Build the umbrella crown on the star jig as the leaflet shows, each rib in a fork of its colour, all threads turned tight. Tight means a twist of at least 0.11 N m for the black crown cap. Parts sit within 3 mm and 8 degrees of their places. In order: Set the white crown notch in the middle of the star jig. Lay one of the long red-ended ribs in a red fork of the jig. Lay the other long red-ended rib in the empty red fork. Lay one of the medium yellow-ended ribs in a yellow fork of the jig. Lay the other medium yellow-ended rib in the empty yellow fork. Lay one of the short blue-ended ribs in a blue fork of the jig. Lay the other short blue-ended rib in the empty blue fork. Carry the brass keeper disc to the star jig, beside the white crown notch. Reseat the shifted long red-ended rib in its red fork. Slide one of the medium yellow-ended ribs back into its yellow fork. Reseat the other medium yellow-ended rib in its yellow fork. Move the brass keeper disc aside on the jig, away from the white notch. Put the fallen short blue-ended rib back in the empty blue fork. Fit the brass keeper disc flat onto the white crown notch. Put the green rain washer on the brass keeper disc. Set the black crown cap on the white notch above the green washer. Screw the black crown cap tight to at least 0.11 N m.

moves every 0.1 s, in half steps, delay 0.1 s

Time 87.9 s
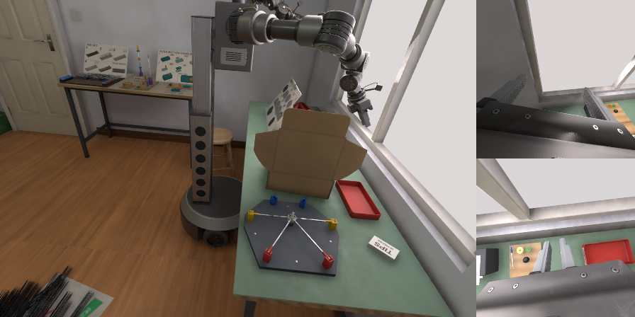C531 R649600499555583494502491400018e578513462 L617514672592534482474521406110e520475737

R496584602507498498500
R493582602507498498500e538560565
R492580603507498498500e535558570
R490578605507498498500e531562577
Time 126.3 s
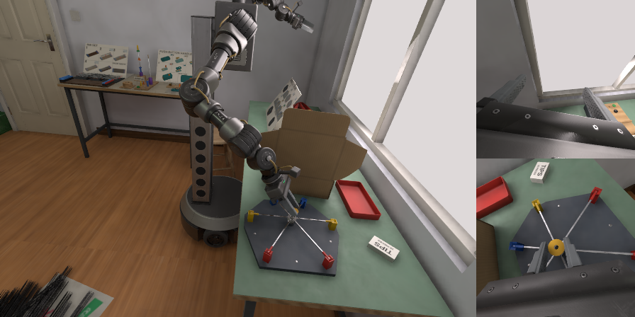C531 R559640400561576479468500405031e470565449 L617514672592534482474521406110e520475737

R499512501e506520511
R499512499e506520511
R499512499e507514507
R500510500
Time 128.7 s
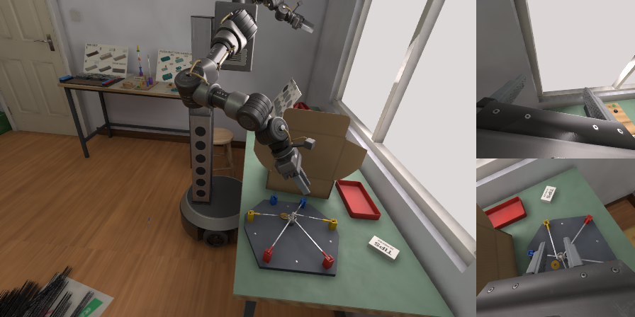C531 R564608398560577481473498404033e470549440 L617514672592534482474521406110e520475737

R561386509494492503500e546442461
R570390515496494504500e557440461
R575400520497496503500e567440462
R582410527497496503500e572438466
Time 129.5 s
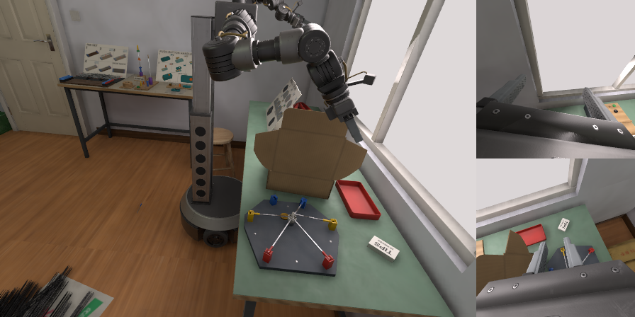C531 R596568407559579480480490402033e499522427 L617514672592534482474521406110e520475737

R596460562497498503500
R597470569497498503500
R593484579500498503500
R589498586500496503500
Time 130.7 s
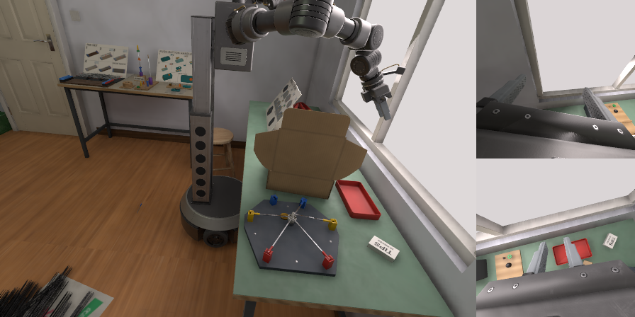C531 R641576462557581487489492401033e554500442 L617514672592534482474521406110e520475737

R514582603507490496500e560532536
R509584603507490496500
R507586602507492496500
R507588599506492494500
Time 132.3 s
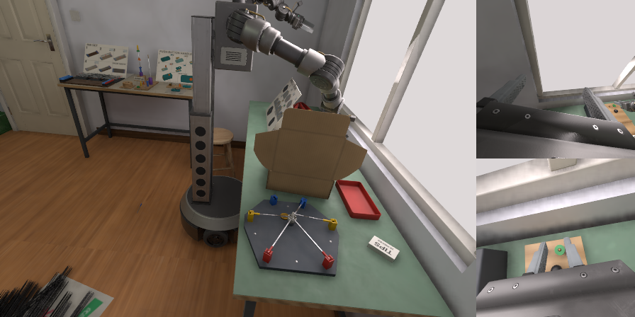C531 R655642528565576499498500400033e587545488 L617514672592534482474521406110e520475737

hold
hold
R499520499
R500538497499498499500e499522518
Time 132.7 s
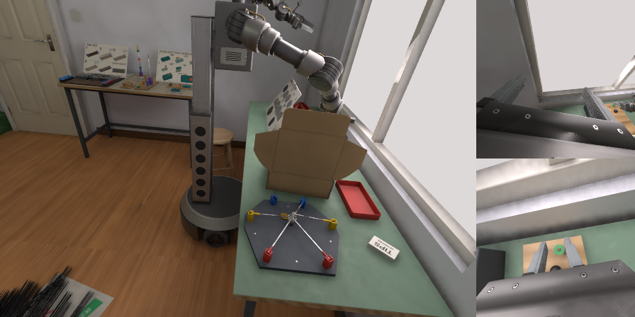C531 R655643528565576499498500400033e587546488 L617514672592534482474521406110e520475737

R500544497
R501534501
R497526500
R500514500
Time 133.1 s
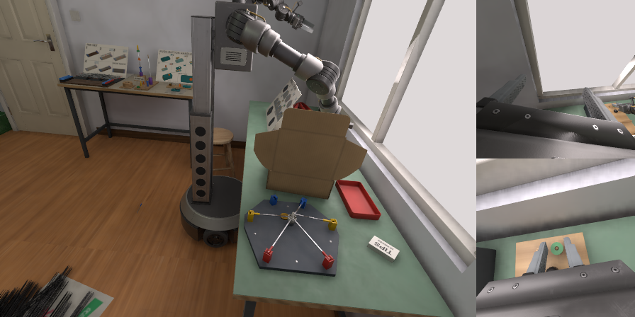C531 R655651528566576499499500400033e586551492 L617514672592534482474521406110e520475737

hold
hold
hold
R500498500500500500467
hold
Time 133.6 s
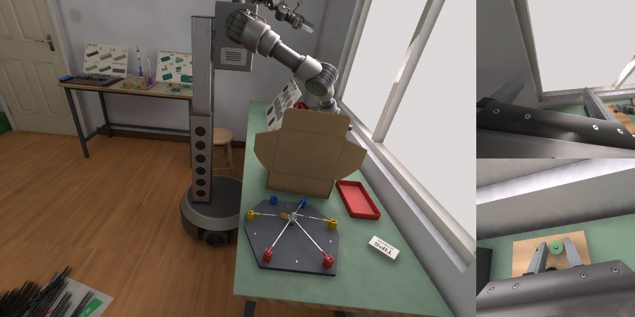C531 R655652528566575499499500400033e586551492 L617514672592534482474521406110e520475737

R500500500
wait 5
R500500500500500500510
hold
hold
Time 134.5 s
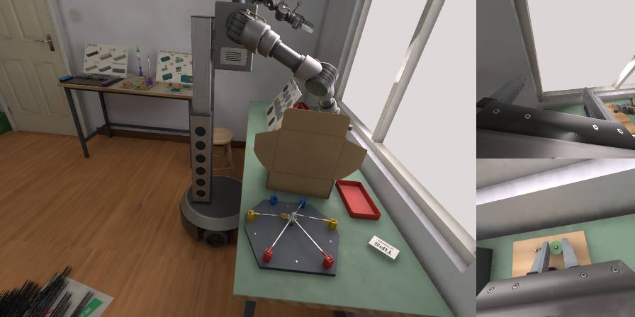C531 R655652528566575499499500400024e586551492 L617514672592534482474521406110e520475737

hold
hold
hold
R500486500
R499468499
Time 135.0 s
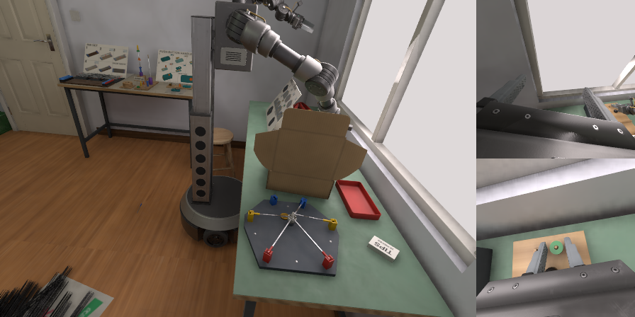C531 R655652528566575499499500400034e586551492 L617514672592534482474521406110e520475737

R496446490
R490430479500500503484
R482420452
R474416430500500506500e483426420
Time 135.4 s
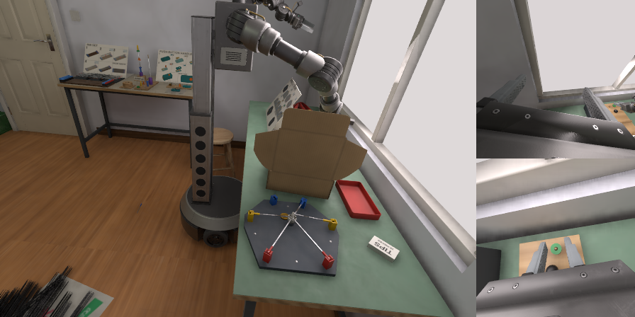C531 R653640525565576499499500400023e586540482 L617514672592534482474521406110e520475737

R469416414500500506500e472420411
R473414407500500506500
R479416404502500507500
R487412404502502507500
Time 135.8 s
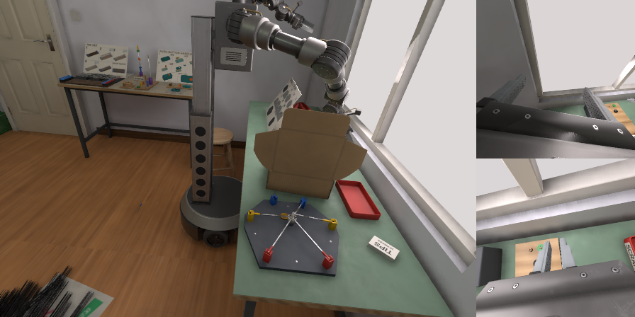C531 R648622507562578499499500400018e578524463 L617514672592534482474521406110e520475737

R492412405500504506500
R494412405500506506500
R496414404500506506500e447442448
R499416404499506504500e447444457
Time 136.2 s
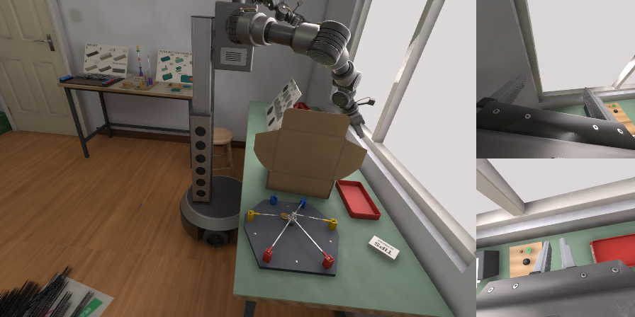C531 R646604488559581498496501400018e566511450 L617514672592534482474521406110e520475737

R499418401497506503500e449454461
R496422401500508503500e444462463
R493424401499508501500e443474464
R489426400499508501500e442484465
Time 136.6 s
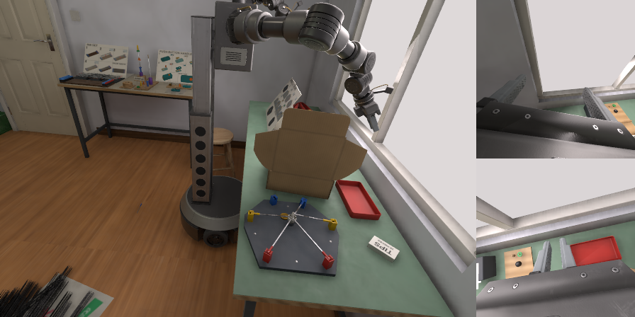C531 R645587467557582495491500400018e555503442 L617514672592534482474521406110e520475737

R482432396497508503500e446490470
R476436393496506501500
R467442393496506501500
R459450393497506500500
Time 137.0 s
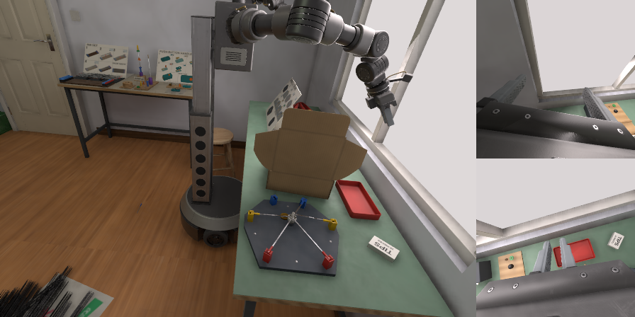C531 R640573445556582491486498401018e542502435 L617514672592534482474521406110e520475737

R449462392497508500500
R439476393496506501500
R429492401497506503500
R421506406
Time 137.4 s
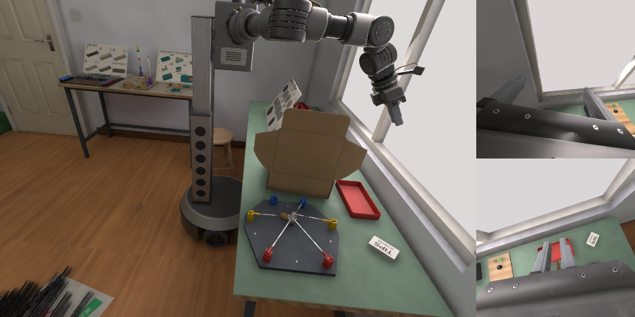C531 R629566423555583487482496402018e528504430 L617514672592534482474521406110e520475737

R415522418500504503500
R408536425500504506500
R404550438500504506500
R403560448501502504500
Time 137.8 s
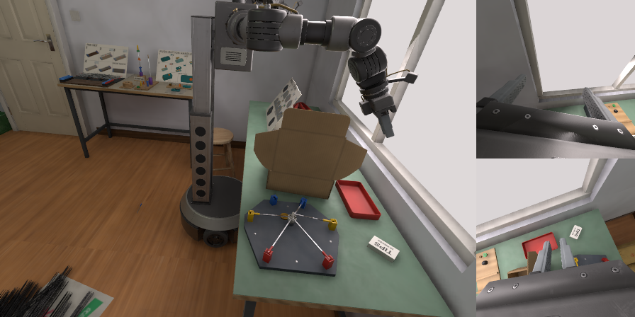C531 R611571407552584486480496402018e513512427 L617514672592534482474521406110e520475737

R403570459503502506500
R403576467504502507500e434544502
R402582475504502507500e431544505
R405584483506500506500e432544509
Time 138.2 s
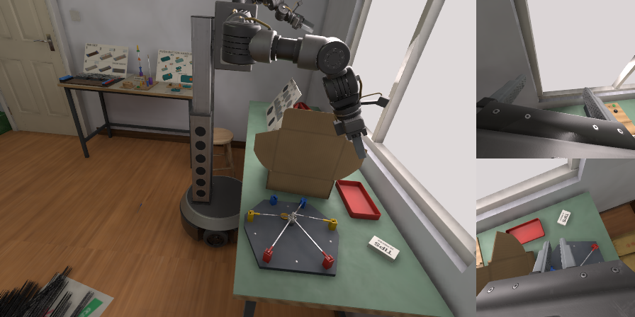C531 R590587398548587487478498402018e497521427 L617514672592534482474521406110e520475737

R402588489504500507500
R405586494503502506500
R402586497501502504500
R402582500503500503500e437536519
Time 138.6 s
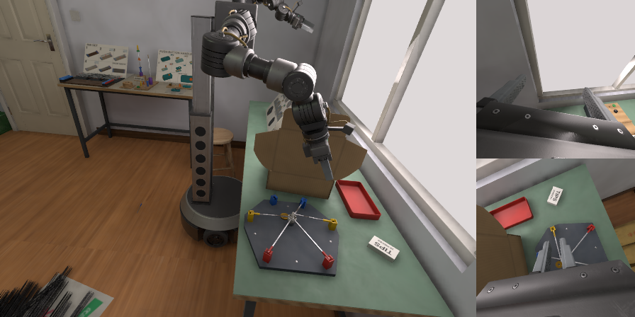C531 R570605396545589489478499403018e484528430 L617514672592534482474521406110e520475737

R401578501e437536522
R408572503500500503500e441540526
R428556502e456532522
R455536503e471522516
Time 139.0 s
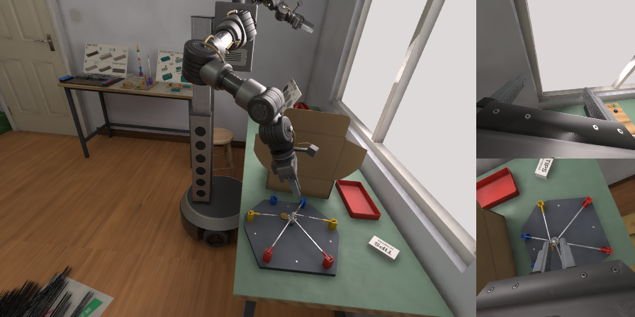C531 R550621397543590490478500402018e472536435 L617514672592534482474521406110e520475737

R479518502
R493506502
hold
hold
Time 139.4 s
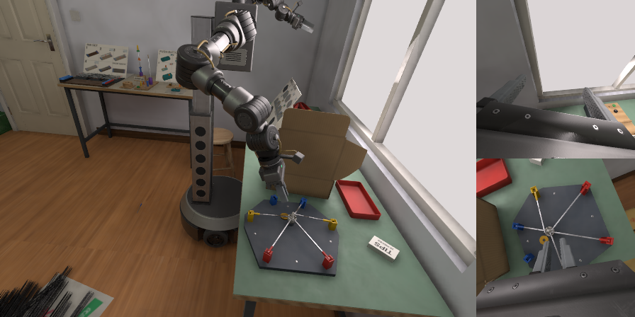C531 R546625397543590490478500402018e470537436 L617514672592534482474521406110e520475737

R503466497493520513500
R506430497486540523500
R511406497482552527500e539456477
R515398496481558529500e570452468
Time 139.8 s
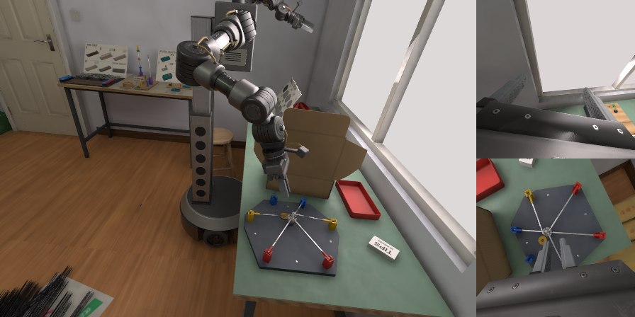C531 R546615397530593478461491408018e473531433 L617514671592534482474521406110e520475737

R521394493481558523500e597430463
R525406494482554519500e610426467
R528440497486542512500e599446479
R531468497489532506500e583464486
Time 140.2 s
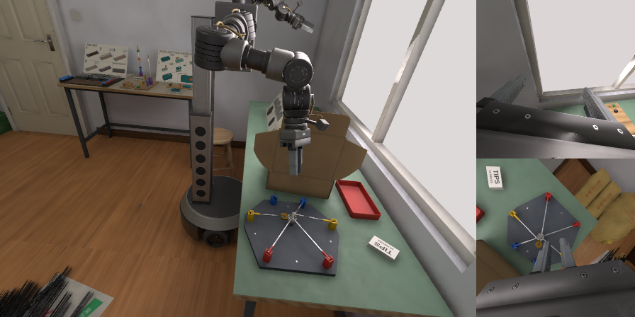C531 R551595395504591459432473432018e492518427 L617514672592534482474521406110e520475737

R528486494490528502500e569474492
R532516487491524492500e554486496
R541550478493520482500
R536580471494514475500
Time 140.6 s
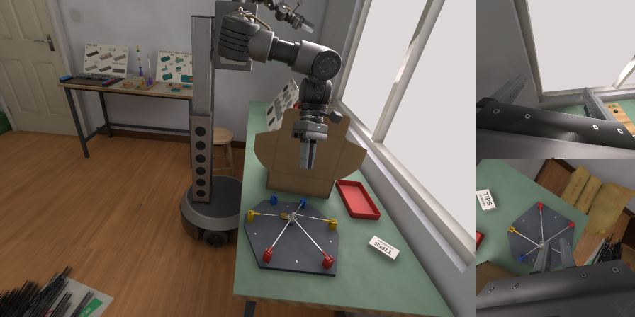C531 R557595393498588453420471448018e503515426 L617514672592534482474521406110e520475737

R531596468495510468500
R517604471495506465500
R507608479495502465500
R500604486495500470500
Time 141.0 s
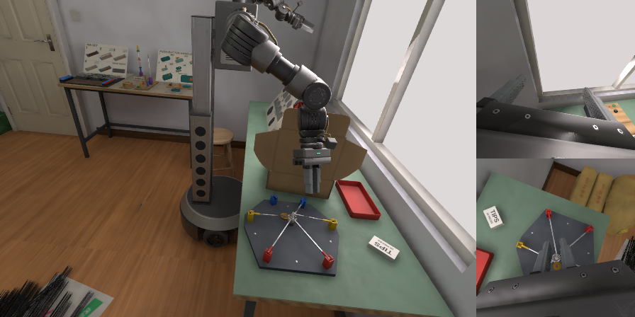C531 R563616387514585449412487455018e506517426 L617514672592534482474521406110e520475737

R497598492497498475500
R497576497497498483500
R497550500498498490500
R497524500
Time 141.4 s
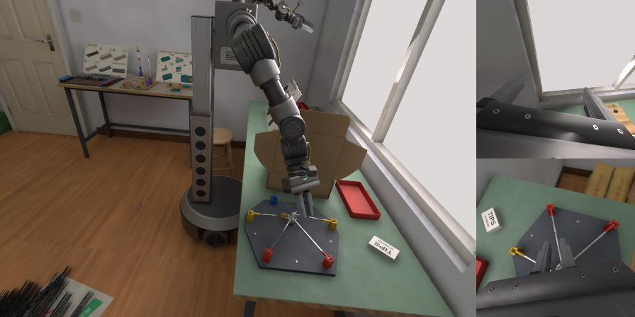C531 R563634385526581447411499455018e513523427 L617514672592534482474521406110e520475737

R497508500
hold
hold
hold
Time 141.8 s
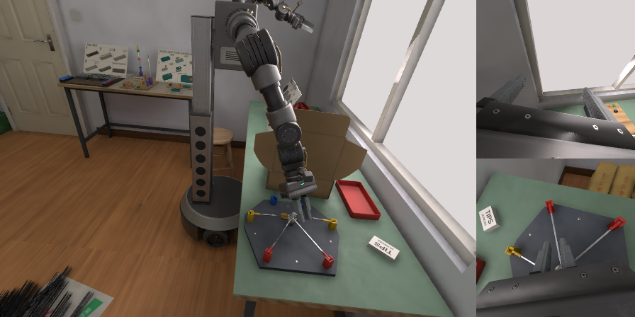C531 R562636385527580447411500455018e514523427 L617514672592534482474521406110e520475737

hold
R499520501499500501500e509516503
R499538504e521528507
R499544504e526532508
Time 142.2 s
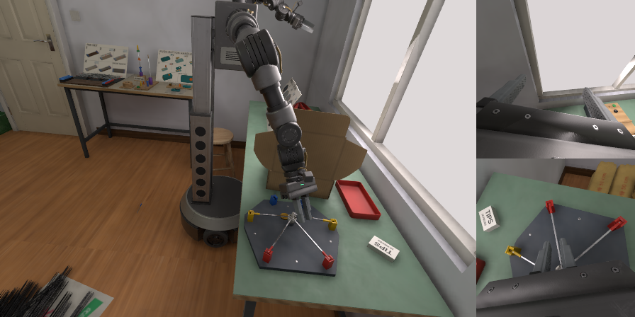C531 R562639386527580447411500455018e516526428 L617514672592534482474521406110e520475737

R500536500e521530507
R500526500
R499514501
hold
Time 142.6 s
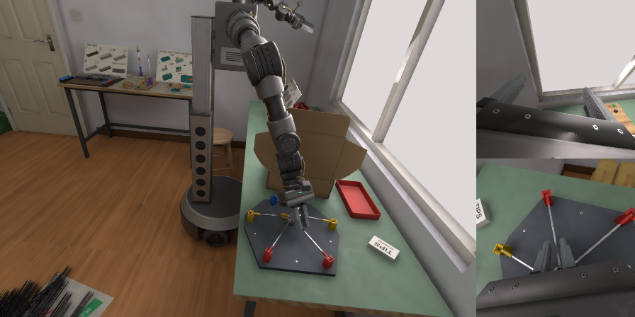C531 R563645386527580447411500455018e519531429 L617514672592534482474521406110e520475737

hold
R500500500500500500482
hold
hold
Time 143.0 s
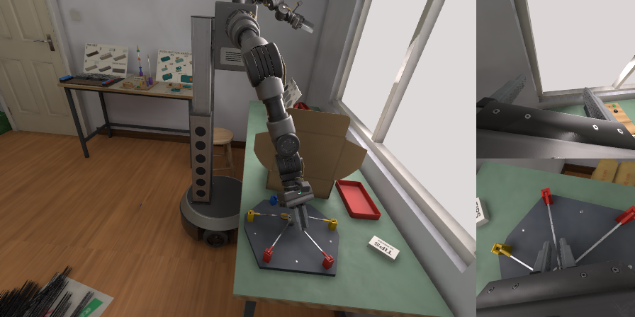C531 R563646386527580447411500455018e519531429 L617514672592534482474521406110e520475737

hold
hold
hold
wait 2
R501494499497502500500
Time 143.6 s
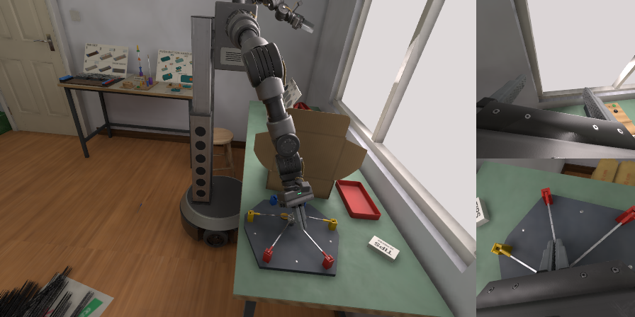C531 R563646386527580447411500455003e519531429 L617514672592534482474521406110e520475737

R503490497
R503490497497502497500
R503494497497504497500
R501496499
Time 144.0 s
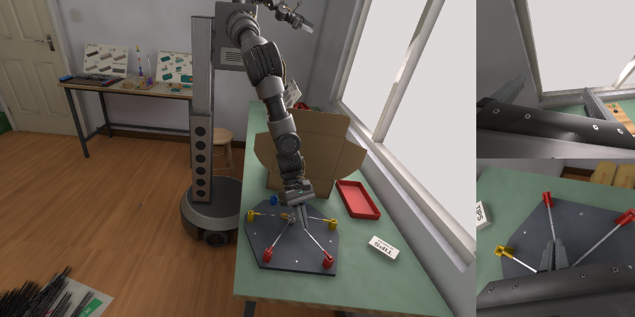C531 R563644385527579444410500456003e519530429 L617514672592534482474521406110e520475737

hold
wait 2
R499502501
R499504504503498500500
R499506504
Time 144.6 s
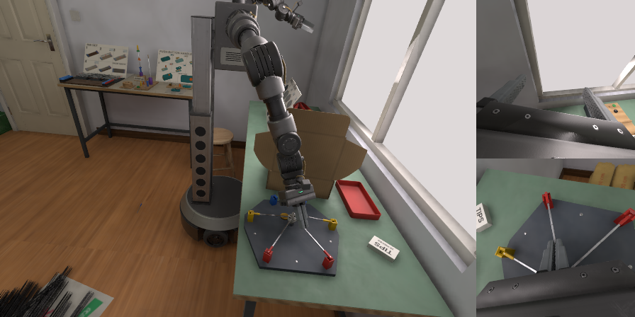C531 R563644385526579444410500457003e519530429 L617514672592534482474521406110e520475737

R499508501
R500510500
R500512500
R500510500
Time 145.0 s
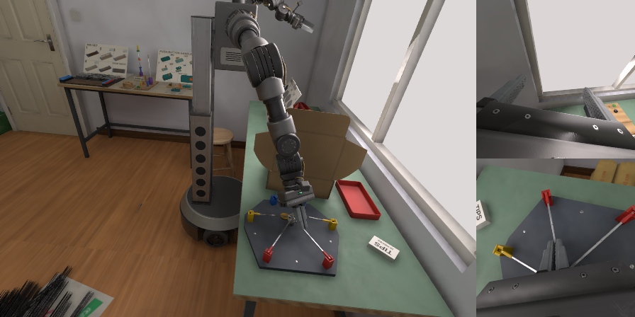C531 R563646386527579445410500456003e520532430 L617514672592534482474521406110e520475737

hold
hold
hold
R500500500501500501513
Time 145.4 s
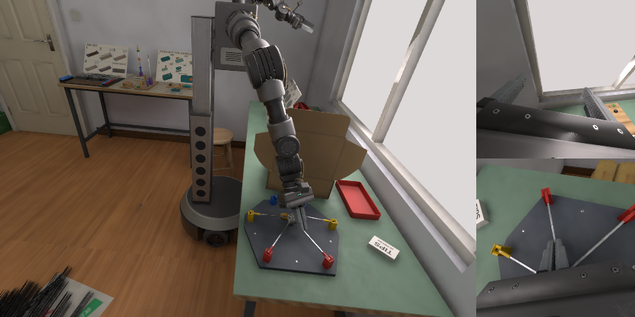C531 R563647386527579445410500456003e521532430 L617514672592534482474521406110e520475737

hold
hold
hold
hold
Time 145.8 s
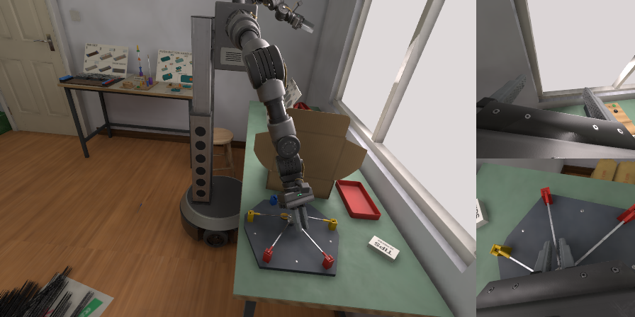C531 R563647386527580446410500456016e521532430 L617514672592534482474521406110e520475737

hold
R500486500
R500470500500498500500
R504458501499492499500
R509456503500482500503
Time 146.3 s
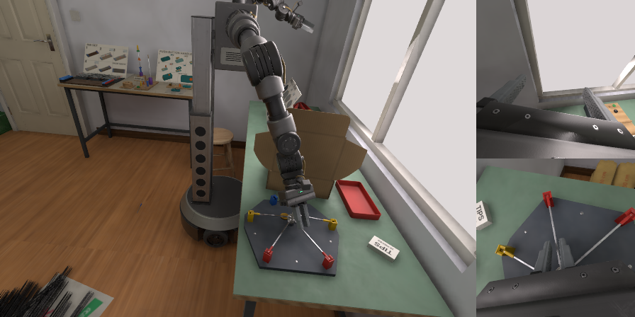C531 R563642386528579446411500454016e517528428 L617514672592534482474521406110e520475737

R517464508500466500500
R523476514501452499500
R522482524503442500500
R519482527501438501500
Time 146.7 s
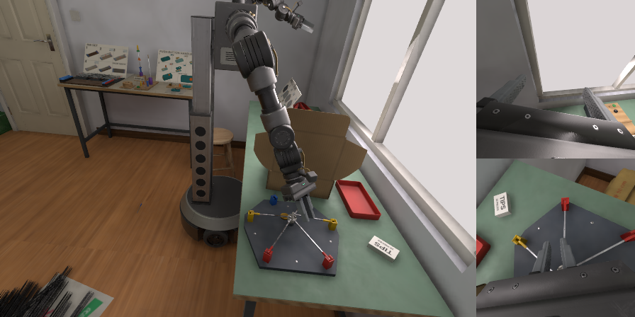C531 R567636389543580458430500429019e510524427 L617514672592534482474521406110e520475737

R516486532500436500500
R513492535500436500500
R512498539500442500500
R509500537500452500500
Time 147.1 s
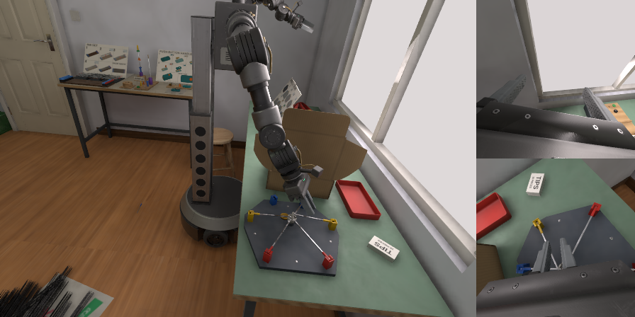C531 R570634396556580481468500405019e508523427 L617514672592534482474521406110e520475737

R507508527500468500500
R502514516500484500500
R500512506500494500500
hold
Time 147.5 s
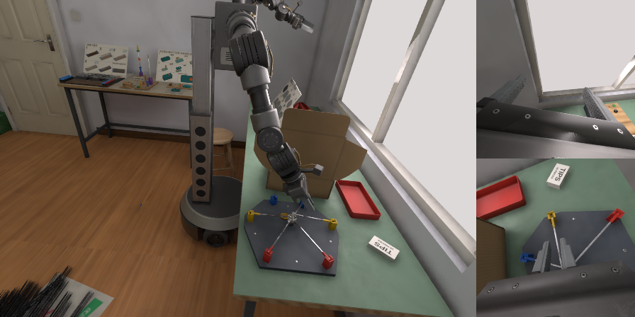C531 R571636400558580490483500401019e509524427 L617514672592534482474521406110e520475737

R500500500
hold
R500502500
R500520500
R500538500
R500544503
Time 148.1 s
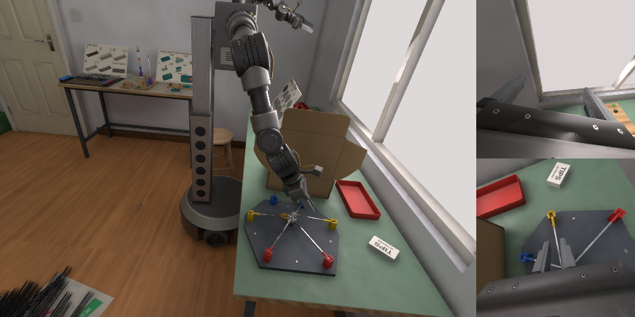C531 R571639400558580490483500401019e512528428 L617514672592534482474521406110e520475737

R499538501
R499526501
R499512499
R500504500
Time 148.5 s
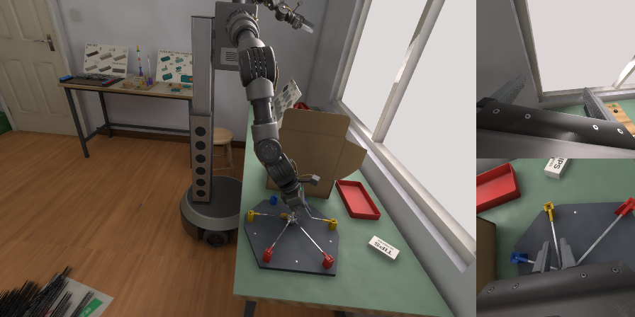C531 R571646400558580490483500401019e515533429 L617514672592534482474521406110e520475737

hold
hold
R500500500500500500481
hold
hold
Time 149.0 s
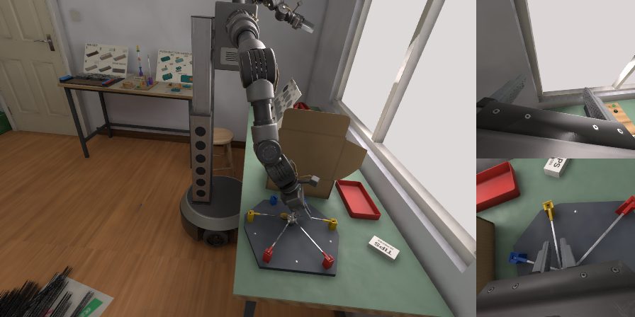C531 R571646400559580490483500401015e516533429 L617514672592534482474521406110e520475737

hold
hold
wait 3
R500494500
R500488500
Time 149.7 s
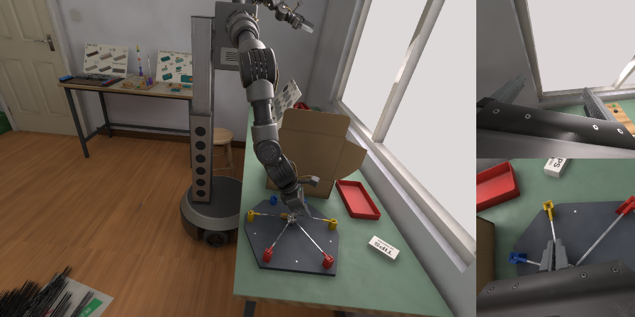C531 R571646400558580490483500401003e515533429 L617514672592534482474521406110e520475737

R503486497500498500500
R506490494499494499500
R508496491500490497500
R510500493500488497500
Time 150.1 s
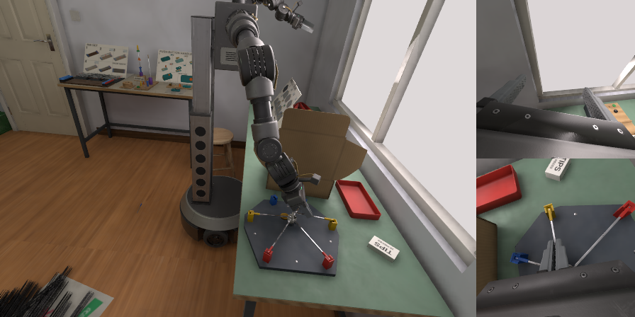C531 R572644399559580491486499401003e515532429 L617514672592534482474521406110e520475737

R508502494500490497500
R506502494500492497500
hold
hold
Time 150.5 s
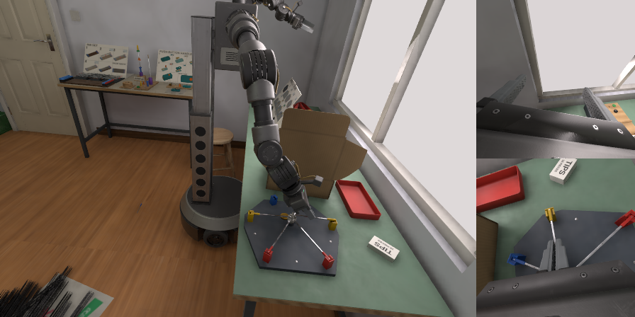C531 R574644398561579495492500400003e516535430 L617514672592534482474521406110e520475737

hold
hold
R499502501501500501500
R499506501
R499510501
